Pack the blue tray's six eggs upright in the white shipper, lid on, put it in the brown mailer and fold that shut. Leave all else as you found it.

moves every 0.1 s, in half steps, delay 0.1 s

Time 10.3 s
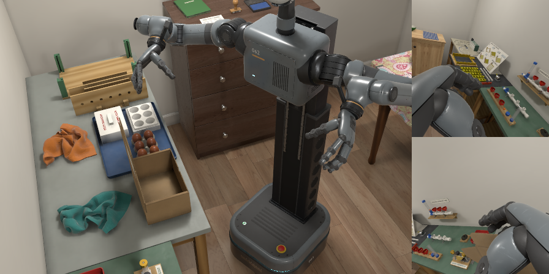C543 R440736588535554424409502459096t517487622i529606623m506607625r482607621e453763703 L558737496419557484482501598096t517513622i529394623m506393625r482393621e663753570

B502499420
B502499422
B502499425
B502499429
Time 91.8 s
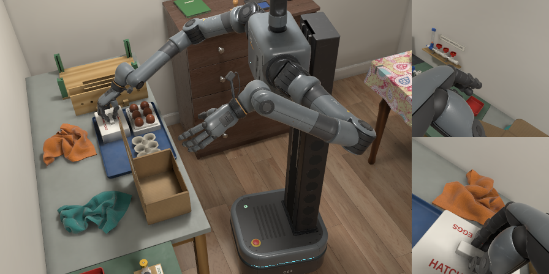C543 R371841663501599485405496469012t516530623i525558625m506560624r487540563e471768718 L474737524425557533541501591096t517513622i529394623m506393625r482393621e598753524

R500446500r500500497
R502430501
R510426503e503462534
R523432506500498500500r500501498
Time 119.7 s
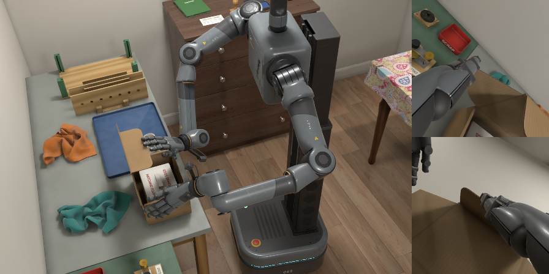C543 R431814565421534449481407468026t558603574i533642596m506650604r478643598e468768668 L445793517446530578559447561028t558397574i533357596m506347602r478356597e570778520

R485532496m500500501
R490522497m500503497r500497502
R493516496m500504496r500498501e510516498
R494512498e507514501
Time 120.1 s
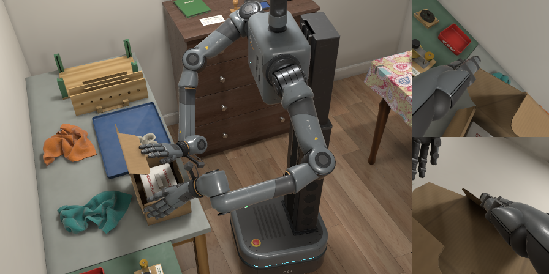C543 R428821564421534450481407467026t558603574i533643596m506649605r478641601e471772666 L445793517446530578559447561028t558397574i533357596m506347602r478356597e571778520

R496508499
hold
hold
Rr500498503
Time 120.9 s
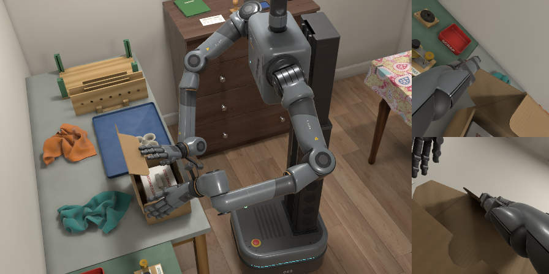C543 R428822564421534450481407467028t558603574i533643596m506652602r478643598e472774666 L445793517446530578559447561028t558397574i533357596m506347602r478356597e571778520

Rr500499501
R504494501
R515482504
R532474511
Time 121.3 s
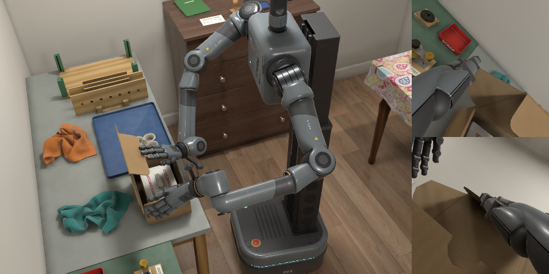C543 R428822564421535450481408467028t558603574i533643596m506652602r478645597e471774666 L445793517446530578559447561028t558397574i533357596m506347602r478356597e571778520

R557470519
R575468529497500497500
R579472537495500491500r500499501e486492535
R556478539491500482500e488492537
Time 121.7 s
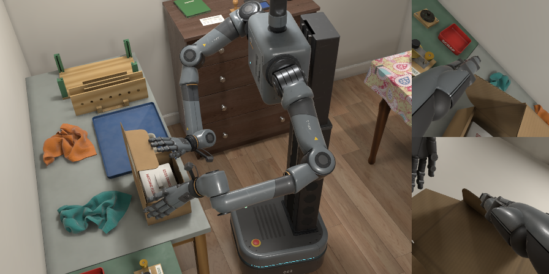C543 R440815568421535449479408468028t558603574i533643596m506653602r478644598e468771673 L445793517446530578559447561028t558397574i533357596m506347602r478356597e571778520

R520482535485500474500r500501499e489492541
R495486535482500469500r500501498
R486488532483500467500
R486488532483500467500
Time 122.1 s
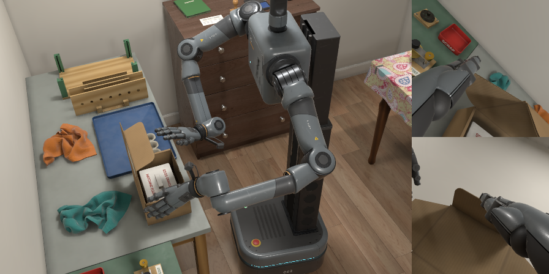C543 R446812576429544445463410476028t558603574i533643596m506653602r478644598e465769682 L445793517446530578559447561028t558397574i533357596m506347602r478356597e571778520

R486490532484500469500
R486488532484500469500e494486547
R486488532482500469500e496484546
R486490532482500469500
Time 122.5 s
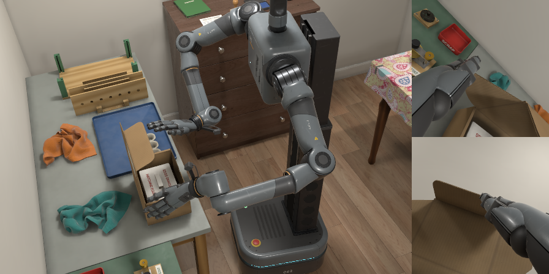C543 R444809583441554439441420487028t558603574i533643596m506653602r478644597e464767693 L445793517446530578559447561028t558397574i533357596m506347602r478356597e570778520

R486490532484500469500
R486488532484500469500
R486490532483500467500
R486490532483500467500e518504559
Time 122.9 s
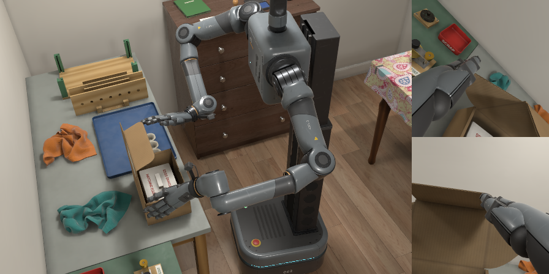C543 R441807589455558432423436497028t558603574i533643596m506653602r478644597e464764704 L445793517446530578559447561028t558397574i533357596m506347602r478356597e570778520

R486490532484500469500e530520564
R486492532483500470500e535526564
R482490531482500469500e539528556
R478490529483500467500e540528549
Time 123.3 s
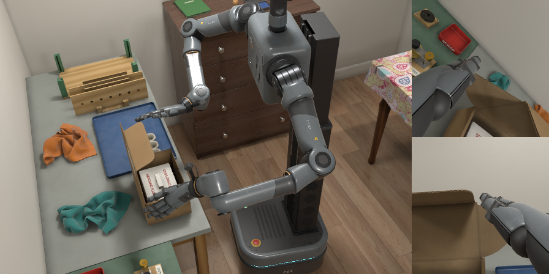C543 R438805596469558425410457504028t558603574i533643596m506653602r478644597e470767717 L445793517446530578559447561028t558397574i533357596m506347602r478356597e571778520

R477492525483500467500e536524541
R475492521483500470500e534524531
R473490519484500469500e532524524
R472490518484500469500e526520519
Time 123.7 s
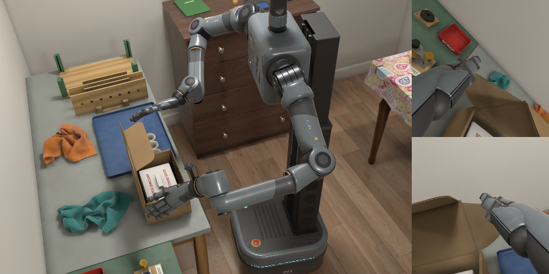C543 R434803601484554417402482507028t558603574i533643596m506653602r478644597e478773727 L445793517446530578559447561028t558397574i533357596m506347602r478356597e570778520

R469490516483500467500e521518512
R467490517483502467500e512506510
R469490516483502470500e499486510
R470492514483500470500
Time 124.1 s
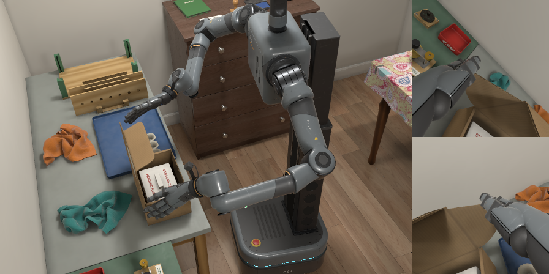C543 R427800605496545411401508508028t558603574i533643596m506653602r478644597e483776730 L445793517446530578559447561028t558397574i533357596m506347602r478356597e571778520

R470490514485500472500
R474492512489500475500
R482494509491500482500
R491496505495502491500e500498503
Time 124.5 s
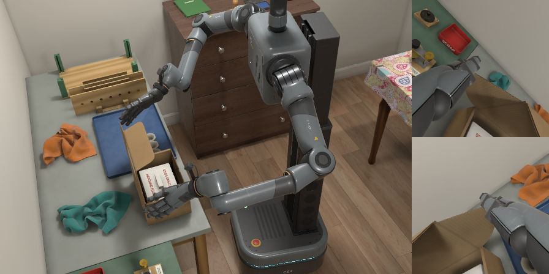C543 R421798608505534406405530506028t558603574i533643596m506653602r478644597e480769732 L445793517446530578559447561028t558397574i533357596m506347602r478356597e571778520

Re503506500
hold
hold
hold
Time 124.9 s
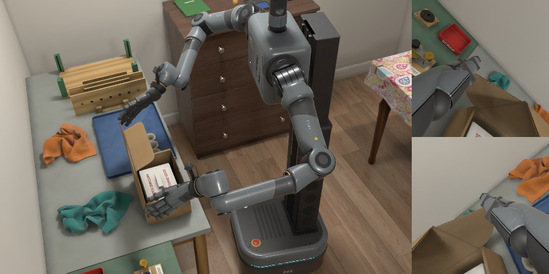C543 R420797608506532405406534506028t558603574i533643596m506653602r478644597e480769732 L445793517446530578559447561028t558397574i533357596m506347602r478356597e571778520

hold
hold
R500502500
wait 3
R487498494 L485500496
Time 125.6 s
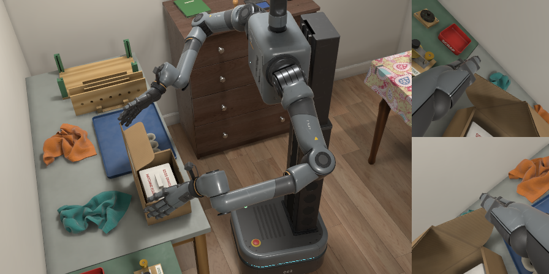C543 R420798608506532405406534506028t558603574i533643596m506653602r478644597e480770732 L445793517446530578559447561028t558397574i533357596m506347602r478356597e571778520

R470494486 L470500493
R451492475 L452502491
R444490467 L443502494
R473492470 L464500509500500500500
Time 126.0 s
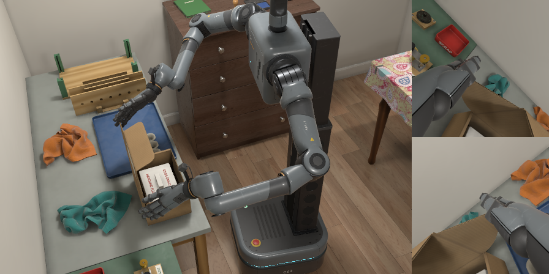C543 R414797605506532405406534506028t558603574i533643596m506653602r478644597e476768728 L439793516446530579559447561028t558397574i533357596m506347602r478356597e564778519

R512496476 L497500526
R539498491 L526498532
R548498501e513510513 L538498529
R543500505e514508514 L536502525
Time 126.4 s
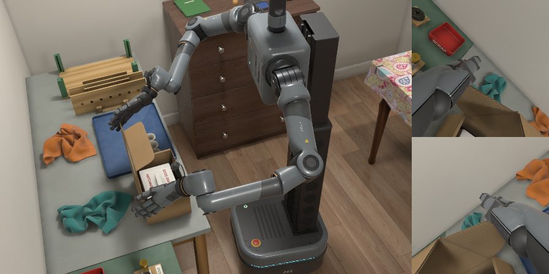C543 R414796600506532405406535506028t558603574i533643596m506653602r478644597e475770724 L436793520446530579559447561028t558397574i533357596m506347602r478356597e563778519

R537502502 L532504521
R537504500 L528504523
R542502496 L528502529r500503503
R546502492 L530502536r500504505
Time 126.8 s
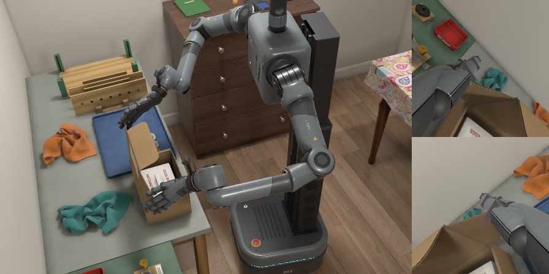C543 R422796600505532406406534507029t558603574i533643596m506655599r478644597e478772727 L443794524445530578559448562028t558397574i533357596m506347602r478353594e571777520

R548502486m500497504e519534495 L529502540m500500499r500504505
R549502479498496499500m500496505e519536490 L524504543
R547502472m500495506r500499502e512530486 L520504545m500500499r501505506
R544504466m500494507e505524481 L516504547m500500501r501505506
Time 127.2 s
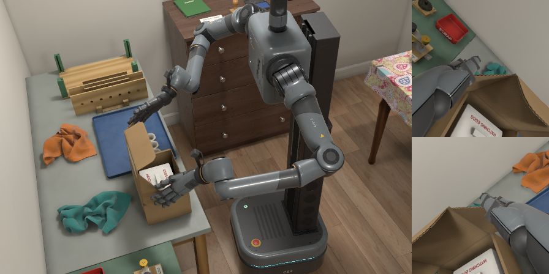C543 R432797599505533406406534507030t558603574i533643596m506656597r478644597e482779727 L450795533445531578559448562028t558397574i533357596m506347601r478354594e578776522

R541506464i500499501m500494506r500500501e504522477 L510504547m500500501r501505506
R537506466m500495505r500501499e502520476 L507504545
R533504467m500496504e499520476 L504504539
R527502468i500499501m500499502r500501498 L500504537r500502502
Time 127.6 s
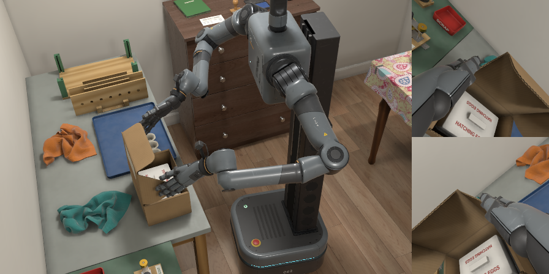C543 R441797592505533406406534507027t558603574i533643596m506651603r478644598e483784722 L453795543445530578559448562028t558397574i533357596m506347602r478357599e582775523

R521502468r500500499e507526470 L497504534
R516502472e514530468 L497504529r500501501
R513504472499500502500 L495502525r500500499
R514508470494500508500m500501500 L496502517
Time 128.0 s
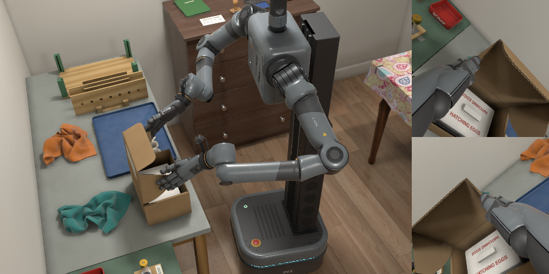C543 R446797586506532405406534506027t558603574i533643596m506650604r478644597e485789716 L452796550446530578559448561028t558397574i533357596m506347602r478358600e582775523

R514512468488498511500 L498500509i500500501r500498497
R511514465486498514500m500501498e548550467 Li500501502r500497498
R508514465483498517500m500501498e563558459 Lm500499499
R504514464483500517500e563552456
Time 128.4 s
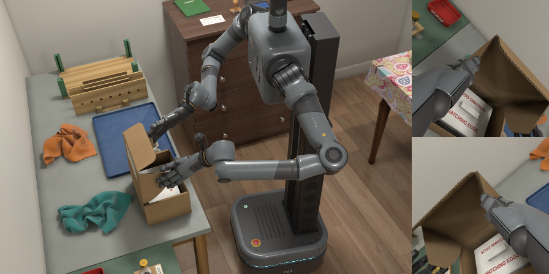C543 R448799579504526403404527503027t558603574i533643596m506651604r478644597e492798709 L452796552445530578559448561029t558397574i534356595m506347601r478357598e581775522

R500514463486500514500i500499502m500501498e561544449 L497498500i500502502m500501500r500500499
R492512462491500508500m500501499e546530448 Lm500501501r500501500
R484510463495500503500e519514453 Li500503503
R480508468i500500499m500499501e498502462
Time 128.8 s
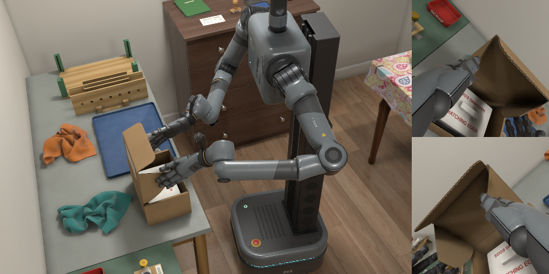C543 R448802570501516401401517501028t558603574i533643597m506653600r478644597e504807698 L452796552446530578559448561029t558397574i533356595m506347601r478357599e581775522

R478508471m500499501e490496468 L499498502i500503503r500501500
R478506476i500501499m500499501e488494474 L499498502i500502503r500497496
R481502482m500499502e488494480 Li500502503
R485502487m500499502e490496484 L499500502
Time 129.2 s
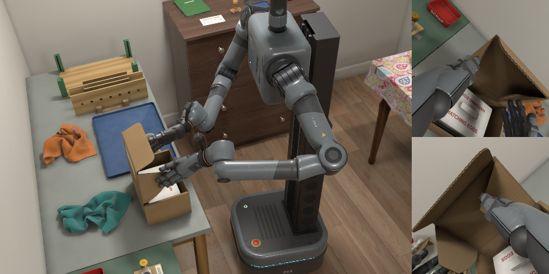C543 R444803564501515401401516501028t558603574i533643596m506653601r478644597e503807691 L451796552446530578559448561028t558397574i533357596m506347601r479361603e581775522

R486502491i500500499e492496488
R490502494i500501498e494496492 L497498500
R493502496m499500500e494498495 Li500501501
Ri500501498e497498497
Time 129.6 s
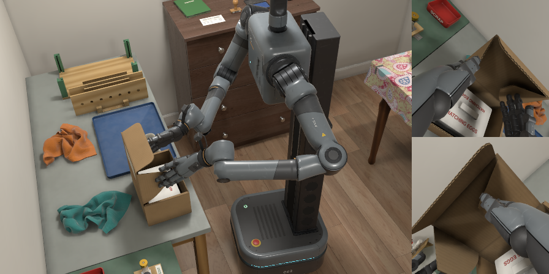C543 R441804561501515401401516501027t558603574i533642598m506653602r478644597e501806688 L451796552446530578559448561028t558397574i533357597m506347601r479359601e580774522

R498500499i500501498m500501499
Ri500502497 L499500502
Ri500502497m500501499
Rm500501498 L499498502i500502502
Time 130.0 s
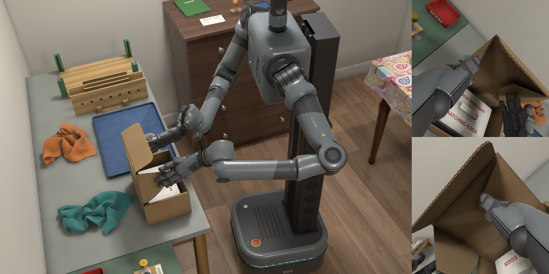C543 R441804561501515401401517501027t558603574i533641599m506653602r478644597e501806687 L451796552446530578559448561028t558397574i533357596m506347601r479359601e580774522

Rm500501499
Rm500501498
Rm500500499
Rm500497503
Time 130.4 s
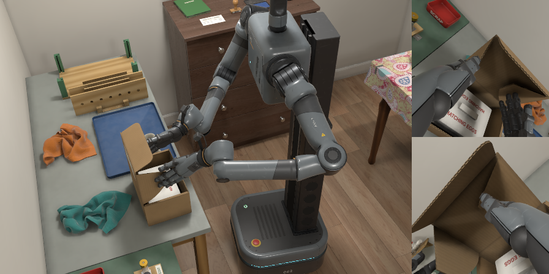C543 R440804561501515401401517501027t558603574i533640600m506654601r478644597e501806687 L451795552446530578559447561028t558397574i533357596m506347601r479359601e580774522

Rm500500499
Rm500502496
R500498500m500503494
Rm500504494
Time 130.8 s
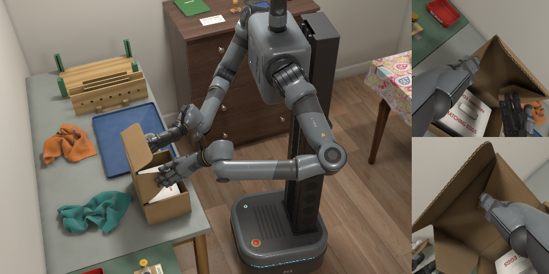C543 R440804561501515401401517501025t558603574i533640600m506650605r478644597e501806687 L451795552446530578559447561028t558397574i533357596m506347601r478359601e580774522

R499500502m500502494
Rm500501497
Rm500501497
R505498509m500501498
